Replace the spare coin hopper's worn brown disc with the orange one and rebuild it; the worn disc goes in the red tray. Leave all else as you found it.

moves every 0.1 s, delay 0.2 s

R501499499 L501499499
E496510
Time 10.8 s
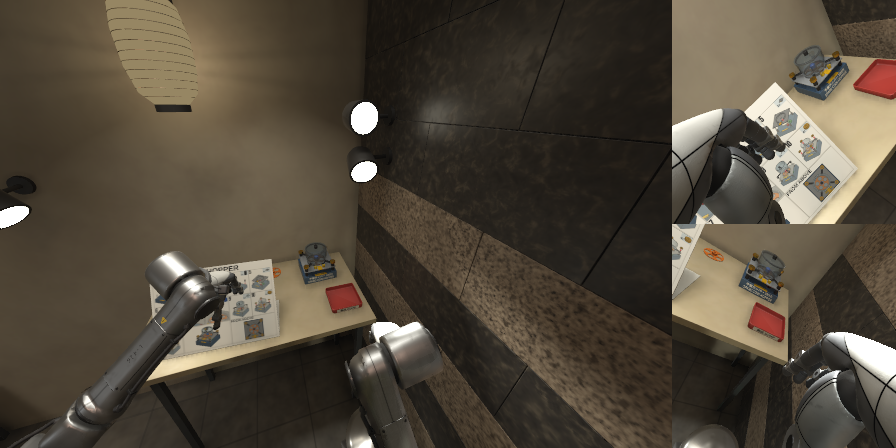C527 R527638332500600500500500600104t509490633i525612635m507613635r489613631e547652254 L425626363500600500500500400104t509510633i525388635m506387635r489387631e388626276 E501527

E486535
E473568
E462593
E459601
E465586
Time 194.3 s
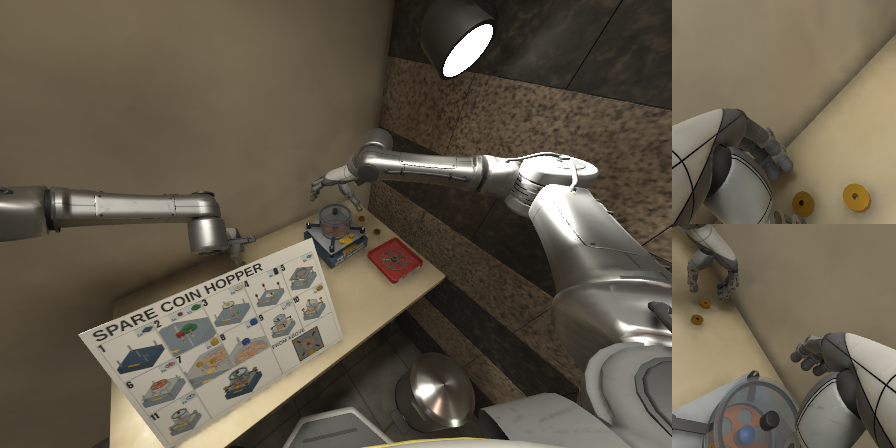C544 R501616389502600499408502539104t507472625i525630623m506630624r489630620e598560334 L422648362500600499534499406045t514480634i525419635m506419635r489418631e375546294 E490544

R506498505500476500500
R507499505500476501500 L501500499
R507499504500476501500
R507499504500477500500
R506498504500478500500
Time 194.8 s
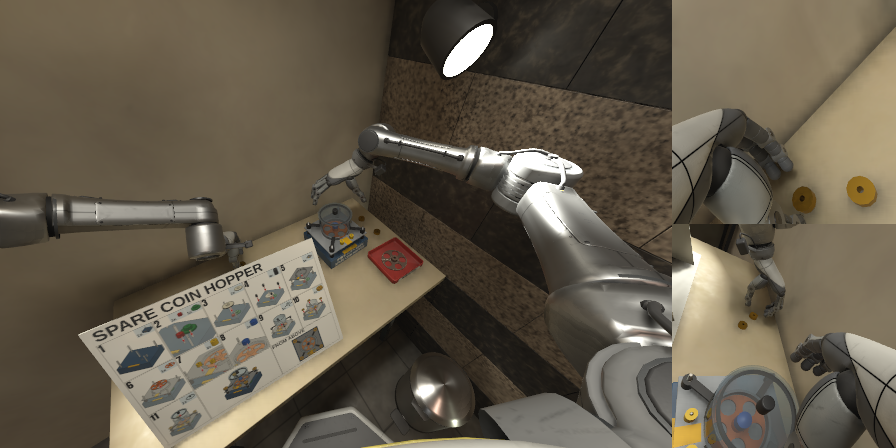C544 R505616392501600500400501496104t507472625i525630623m506630624r489630620e593560336 L420651362500600500533500406045t514480634i525419635m506419635r489418631e374548293 E490544

R505499503500481500500
R504499502500486500500
R503499501500491500500
hold
R501499499501499499500
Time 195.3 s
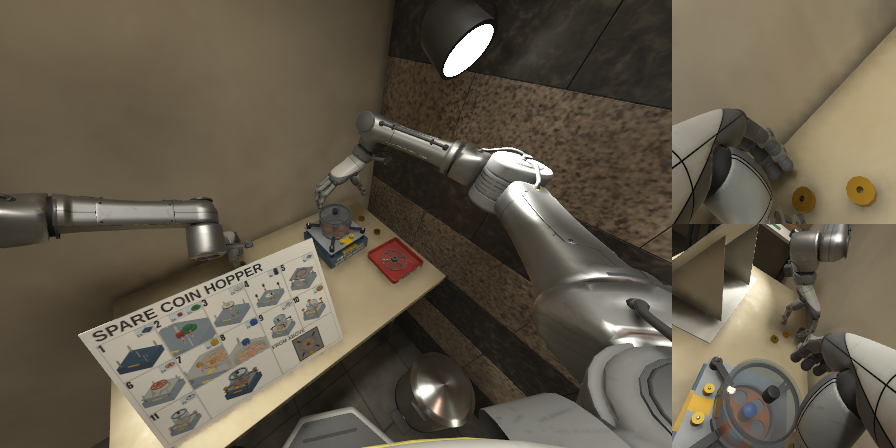C544 R507615394500600500407500463104t507472625i525630623m506630624r489630620e584562339 L420651362500600500533500406045t514480634i525419635m506419635r489418631e374548293 E490544

Re495497502
R501499499500500500500
hold
hold
hold
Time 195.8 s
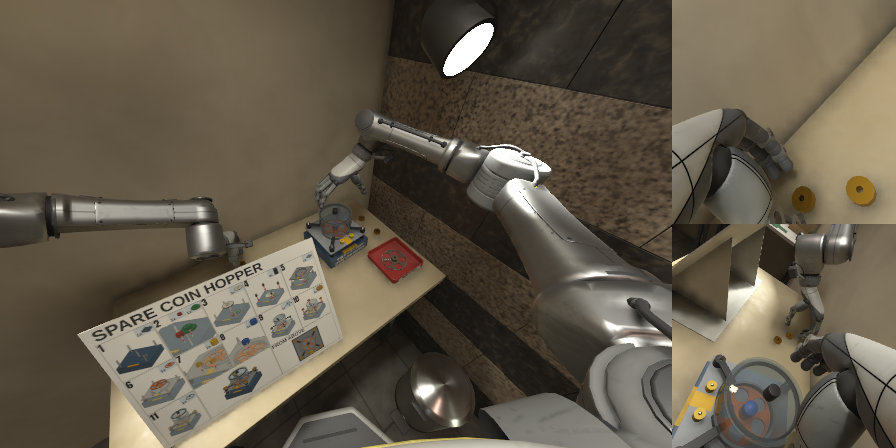C544 R507615395500600500408500461104t507472625i525630623m506630624r489630620e583560339 L420650362500600500533500406045t514480634i525419635m506419635r489418631e374548293 E490544

hold
R501499499 L501499499
R502499499
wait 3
Rt501504501i500498502m500497502r500497502 L501508500t501497500i500503500m500503500r500503500
Rt501508502i500495504m500494505r500494505 L502516500t501495500i500505500m500504500r500505500
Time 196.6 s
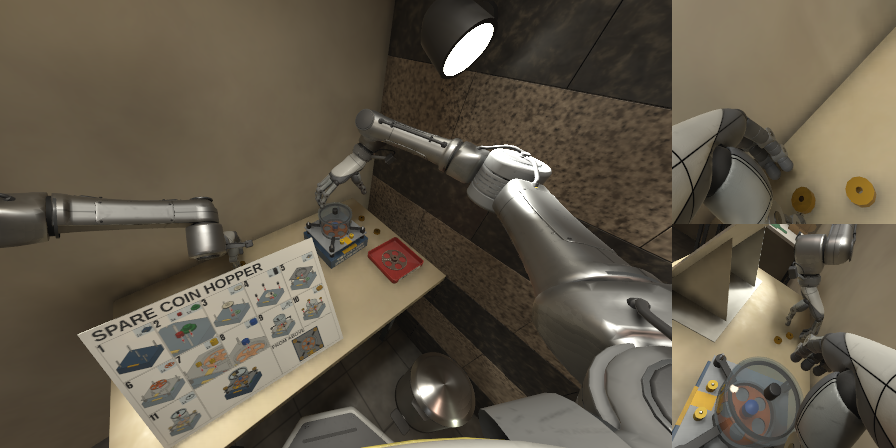C544 R508615395500600500408500461104t507472625i525630623m506630624r489630620e583560339 L420650362500600500533500406045t514480634i525419635m506419635r489418631e374548293 E490544

Rt501510504i500492507m500490507r500491507 L502518499m500504500r500505500
Rt501510505i500490507m500489507r500489507 L501514500t500496500i500502500m500501500
R500499498t501511506i500488507m500488507r500488507 L500508499t501483496i499509498m500504499
Rt501506503i500488506m500489504r500488505 Lt500499500i500501500m501500500
Rt500501500i500488504m500489502r500489503 Lt500490498i500507499m500504500
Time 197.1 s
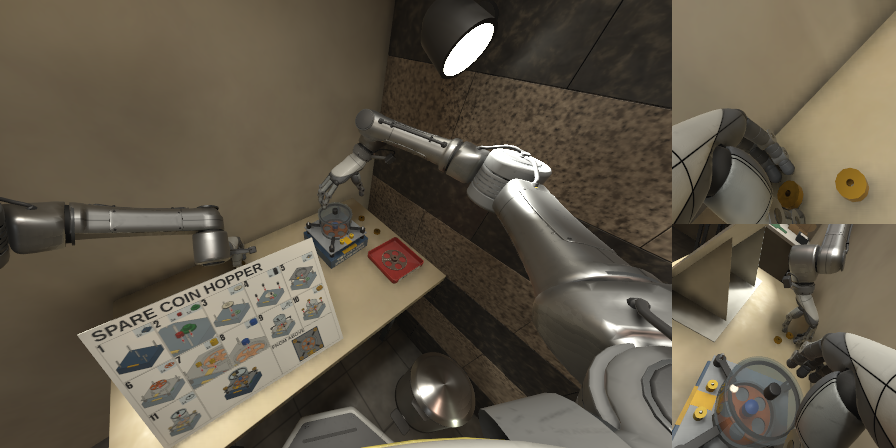C544 R508615395500600500408500461104t508484630i525621630m506619632r489620628e583560339 L421658362500600500533500406035t514474634i525424635m506423635r489423631e375553295 E490544

Ri500489502m500489501r500489501 Lt498508502i501496501m500500501
Rt500501501i500490501m500489501r500489500
Rt501505502i500491500m500489500r500489500
Rt501509503i500491500m500489500r500489500 Lt500500501i500501500m500501500r500502500
Rt502511502i500490500m500489500r500489500 Lt501495500i500505500m500505500r500505500
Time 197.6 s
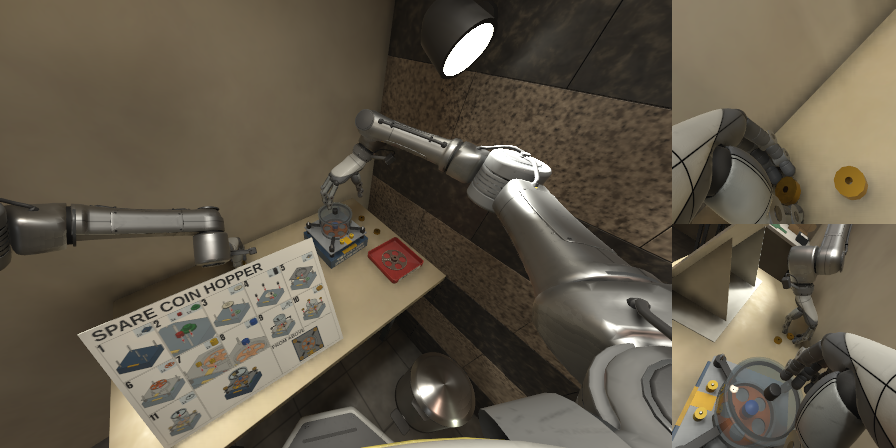C544 R508615395500600500408500461099t508487632i525603636m506601636r489602632e583560339 L421658362500600500533500406031t515472634i525425635m506425635r489423631e375553295 E490544

Rt502510501i500489500m500489500r500489500 Lt501494500r500505500
Rt502510500i500489500m500489500r500489500 Lt501493500i500504500m500505500r500505500
Rt501509500i500489500m500489500r500489500 Lt501495500i500505500m500505500r500505500
Rt501509500i500489500m500489500r500489500 Lt501495500i500505500m500505500r500505500
Rt502509500i500489500m500489500r500489500 Lt500499499i500505500m500500499r500505500
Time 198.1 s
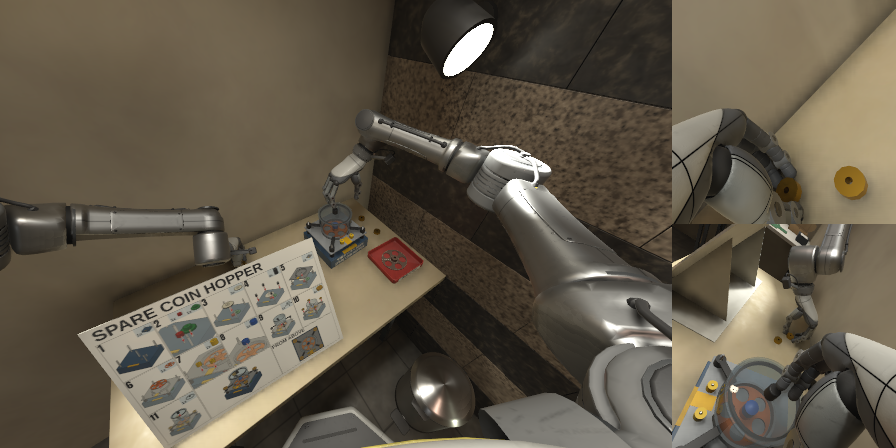C544 R508615395500600500408500461066t511503634i525587636m506584636r489584632e583560339 L421658362500600500533500406022t515468635i525430635m506430636r489429631e375553295 E490544

Rt502509500i500489500m500489500r500489500 Lt501490497i499503499m500503498r500505500
Rt502510500i500489500m500488500r500489500 Lt502482494i499506497m500505497
Rt502510500i500491500m500494500r500494500 Lt503474491i498510496m500508498
Rt502511500i500494500m500495500r500495500 Lt502482494i499508497m500506498
Rt502511500i500495500 Lt501484496
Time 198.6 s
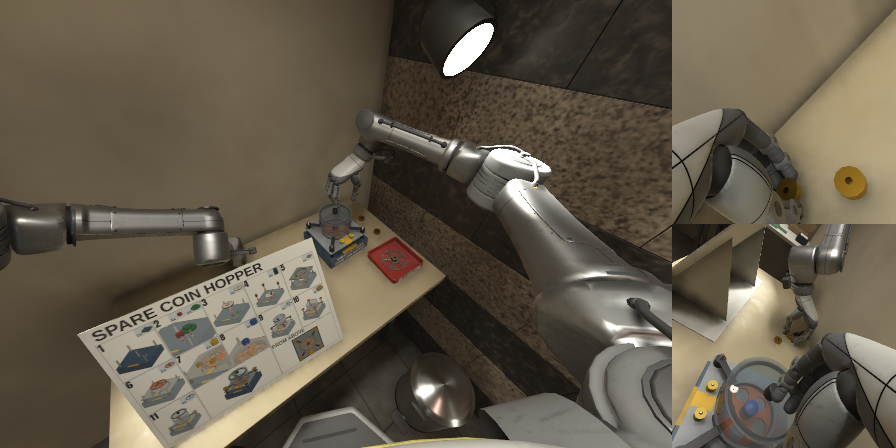C544 R508615395500600500408500461035t513517634i525570636m506567636r489567632e583560339 L421658362500600500533500406019t516466634i525432635m506431635r489436631e375553295 E490544

Rt502511500 Lt501485496
Rt502511500 Lt501485496
Rt500503499i499498499m500499499 Lt501483495m500507498
Rt500501500i500500499m500500499 L501498499t501484495
Rt500502500 L502491500t501484495
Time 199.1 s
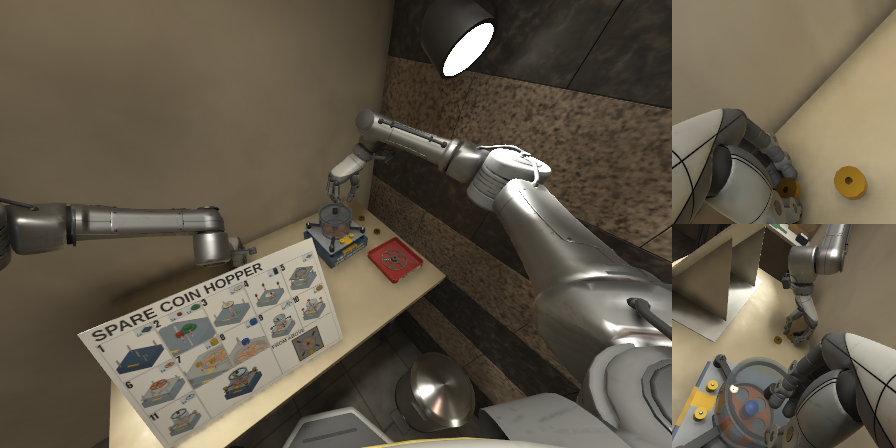C544 R508615395500600500408500461014t516533634i525563636m506564636r489564632e583560339 L421658362500600500533500406018t516465634i525432635m506430636r489437631e375553295 E490544

Rt500504500i500499500m500499500 L506482502t501485495
Rt501513496i499493498m500497499 L518477509500502500500t501485495
Rt500501500i500501500m501500500 L531477517500505500500t501485495e520489518
Rt500501500i500501500 L541477523500507500500t501485495e527491524
Rt500506499i500498500m500499500 L546476526500508500500t501485495e530492524
